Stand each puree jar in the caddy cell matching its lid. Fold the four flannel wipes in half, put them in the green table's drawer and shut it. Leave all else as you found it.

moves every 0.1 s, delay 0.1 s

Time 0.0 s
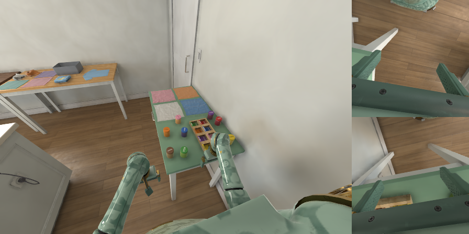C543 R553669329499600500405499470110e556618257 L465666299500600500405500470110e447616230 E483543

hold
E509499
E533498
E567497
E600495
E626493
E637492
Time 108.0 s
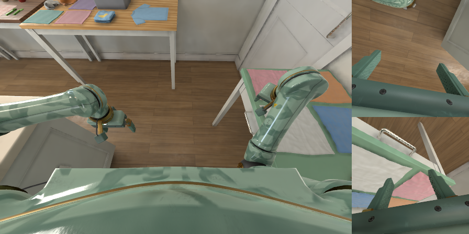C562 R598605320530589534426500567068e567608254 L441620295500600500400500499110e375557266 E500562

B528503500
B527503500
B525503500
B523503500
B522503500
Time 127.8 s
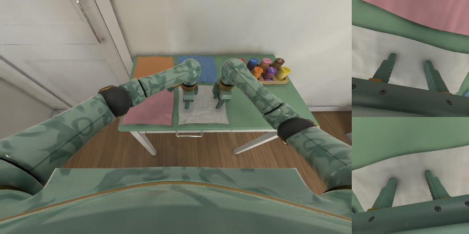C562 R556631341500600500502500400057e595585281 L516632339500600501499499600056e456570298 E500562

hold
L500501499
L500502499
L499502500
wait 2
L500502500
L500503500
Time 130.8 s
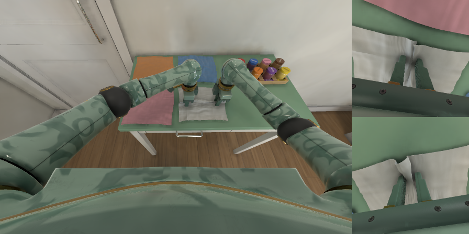C562 R556631341501600500502500400020e595585281 L516633339500600501499499600019e456570298 E500562

hold
hold
hold
R500501500500500500496 L499502500500500500496
hold
hold
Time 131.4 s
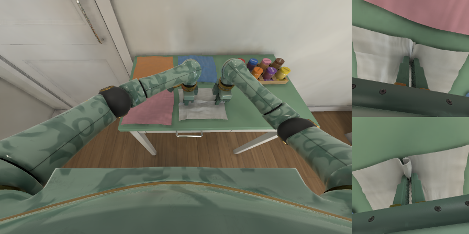C562 R556631341500600500502500400007e595585281 L516633339501600500499500600006e456570298 E500562

hold
R501501500500500500495 L499502500500500500495
hold
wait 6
R501497501 L499498501
R501492501 L499493501500500501500
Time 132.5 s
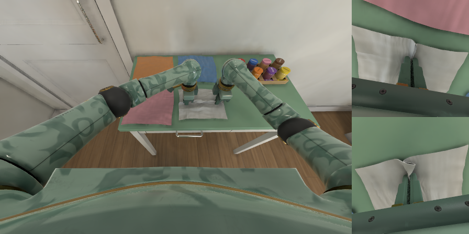C562 R556631341500600500502500400002e595585281 L516633339501600500499500600003e456570298 E500562

R501486501 L499486501
R500481500 L499481499
R500479500 L499479500
R500479500e502492506 L499480501500499501500
R500480501500501500500 L499480501
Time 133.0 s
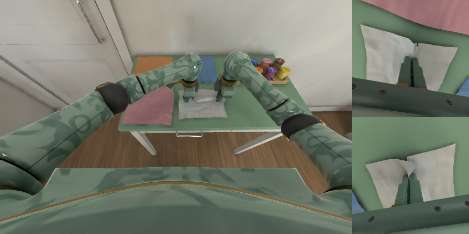C562 R556624342500600501502501400002e597581283 L516625340500600500499500600003e455568300 E500562

R500479502501501500500 L500479501502500501500
R500479502504500500500 L499479502504500500500
R500479502506500500500 L499480503505500500500
R500480503506500500500 L499480504506500500500
R500480503505500499500 L500480504506500501500
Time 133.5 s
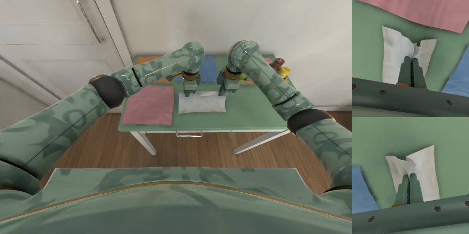C562 R556614342500600506501506400002e600577284 L515615341500600505498495600003e452563302 E500562

R500480503506500499500 L500479504506500501500
R500480503506500500500 L499479504506500500500
R500479504506500501500e503495501 L499479503506500500500
R500480503505500500500e502495502 L500481503506500500500
R500483502504500500500 L500484503505500501500
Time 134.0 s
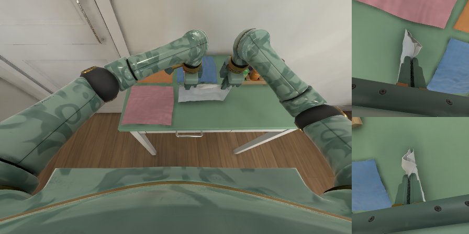C562 R556603344500599516501516401002e602573285 L515605343500599516498484599003e450558304 E500562

R500488502504500500500 L500488502
R500493501 L500493501501500500500
hold
hold
hold
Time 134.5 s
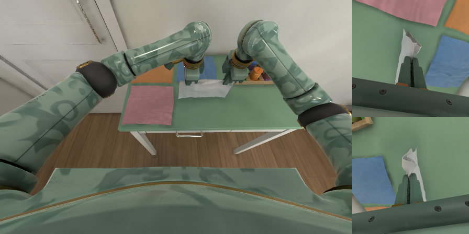C562 R556598345500598521501521402002e603572286 L515599344499598520499480598003e450556305 E500562

hold
hold
hold
hold
hold
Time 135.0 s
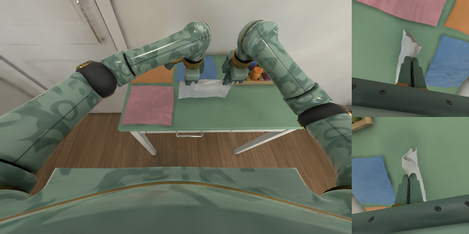C562 R556598345500598521501521402002e603572286 L515599344499598520499480598003e450556305 E500562

hold
hold
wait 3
R500504500501500499500 L500503500502500500500
R500508501503500499500 L500508501504500500500
R500514502505500500500 L499514502505500500500
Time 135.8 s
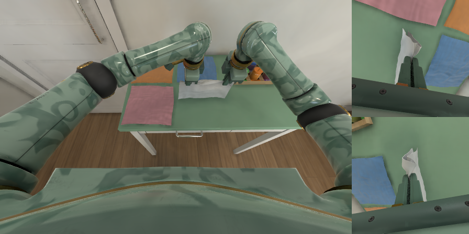C562 R556599345500598522501521402002e603572286 L516600344499598522499478598003e449556305 E500562

R501517501506499500500 L499517502506500500500
R501519498507499500500 L499518499507500500500
R501518495507500500500 L499518495507501500500
R501516491507500500500 L499516491507500500500
R501514488506500500500e504515479 L500515489506500500500
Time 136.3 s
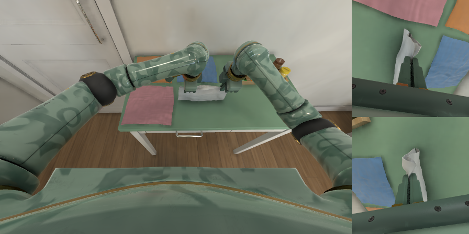C562 R556608345500595532502532405002e603580279 L515609344500595532499468595003e447562303 E500562

R501514487506500500500 L500514487506500500500
R500514486506500499500 L499514486506500500500
R500513486506500499500 L499514486506500501500
R501513486506500500500 L499514487506500501500
R501513485506500500500 L500512486506500500500
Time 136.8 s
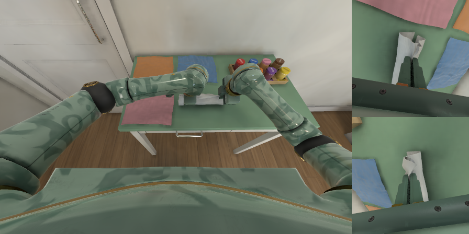C562 R556615338500591542502542409002e606587268 L516617337500590543499457590003e445569301 E500562

R501512484505500500500 L500512485505500500500
R501511484504500500500 L499511484505499501500
R501511484504500500500 L499511484504499501500
R501511483504500499500 L500511483504500500500
R501510482504500499500 L500510483503500500500
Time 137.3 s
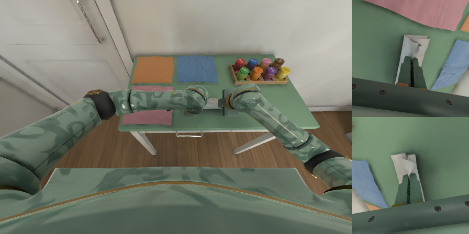C562 R556622330499587550502550413002e610589257 L516623329499586550499450586003e444574298 E500562

R501509482503500500500 L499510483503500501500
R501509483503500500500 L500509483504500501500
R501510483503500500500 L500510483504500500500
R501510483504501500500 L500509483503500500500
R501507486503501500500 L499508486503500501500
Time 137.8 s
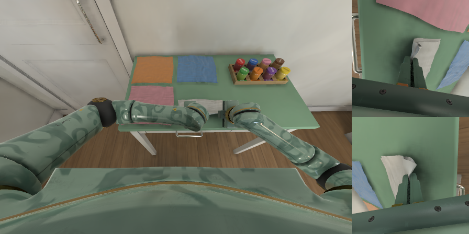C562 R556626322499584554502554416002e614590248 L516627321500583555499445583003e443579294 E500562

R501505489502500500500 L499506490
R501503494 L500503495501500500500
hold
L499500500
hold
R501500500500500499510 L499499500500499500510
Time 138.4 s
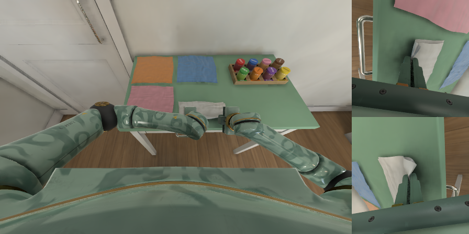C562 R557629318499582557502557418002e616589243 L516630317500582557499443582003e444582292 E500562

R501499500500501499507 L499498500500499501507
R500498499500501500504 L499497499500500501513
R500497499 L500497499500500500500
R500497497501500500509 L500496498500500500505
R500496494 L500495495
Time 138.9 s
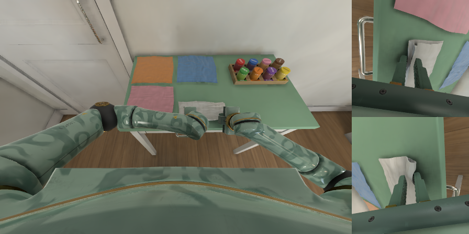C562 R557628318500582557501557418016e616589243 L516629317499582557499443582016e444582292 E500562

R500495491 L500494491
R500493488 L500494487
R500492486499500500507 L501493485500500500507
R500489487495501500500 L501489487496500500500
R500485490491501500506 L501485489491499500507
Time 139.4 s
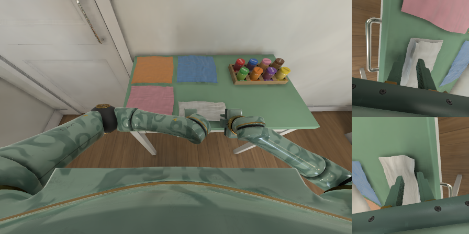C562 R557625313500582557501557418027e617588241 L516626312499582557499443582026e444583291 E500562

R500480494486501500500 L500480493486499500500
R500479496484500500500 L500479496485500500500
R499485498489499500500 L500485498490500500500
L500494498496500500500
hold
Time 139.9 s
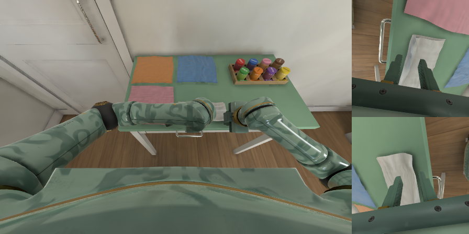C562 R557617309500592540501540408033e615588249 L516618309499592540499460592033e446581292 E500562

hold
R492500504499500500503 L492501504498500500500
R483501508497501500505 L482501508497500500505
R471503513495501500500 L469502514495500499500
R464504516494501500503e461515534 L460503517494500499503
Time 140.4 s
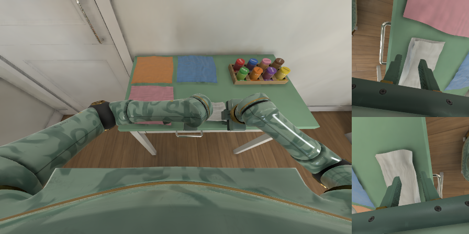C562 R554617311500593537501537407038e611590253 L513618310499593537499463593038e442581293 E500562

R460504518493500500500e458512535 L456503518493501500500
R459503517493500500503e459506534 L457503518493501500503
R460503517494500500500e461502533 L458503518493500500500
R460503517494501500503e465496532 L457503518493500500503
R460504518493501501500e465493530 L457503518493500500500
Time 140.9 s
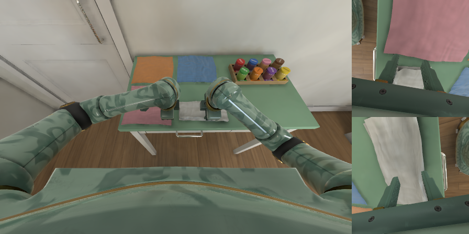C562 R534619319501597526500526403044e591595271 L492620319500597526499474597044e422580291 E500562

R460503518493500501503e462492526 L457502518493501500503
R460504517493500501500e459494522 L457503518493501500500
R460503517494500501503e458493519 L456502519493500500503
R460503517494501501500e457491517 L457503518493500500500
R460503517494501501503e456488515 L458502518494500500503
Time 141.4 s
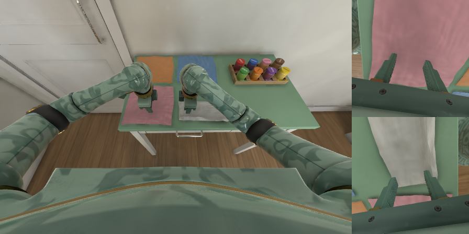C562 R513621329501599513499513401053e571591284 L469621329500599513500487599053e406576286 E500562

R460504518494500501500 L457502518494500500500
R461503518494500501500 L458502517494500500500
R468502514495501501500 L466502514495501500500
R477502510497501501500 L476501510496501501500
R489501505499500501500 L487499505498500501500
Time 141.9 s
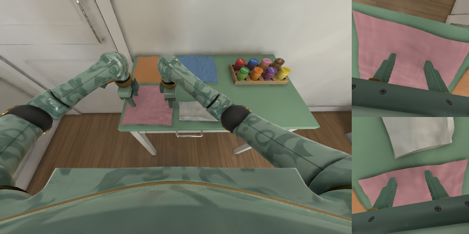C562 R494623337501600501498501400056e549582291 L448623337501600502501498600056e399572283 E500562

hold
hold
R501500500500500500500
hold
hold
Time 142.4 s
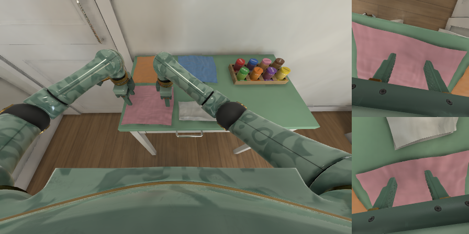C562 R491623339500600500498500400056e545580292 L444623339500600500501500600056e398571284 E500562

R498506499 L500506500
R497512499 L499512500
R496516500 L498515501
R496514500 L498514501
R497512499 L499512500
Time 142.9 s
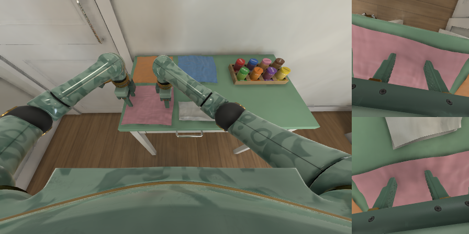C562 R490628339500600500498500400056e544580291 L444627339500600500501500600056e399573283 E500562

R498509499 L499509499
R499507500 L500507499
R500505500 L500505500
L500503501
R500505500
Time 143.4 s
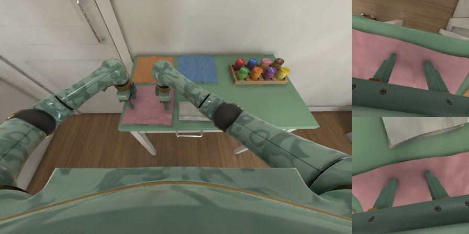C562 R488631339500600500499500400055e542581291 L444632339500600500501500600056e399576282 E500562

hold
L500500500
hold
hold
L499500501
hold
L499501501
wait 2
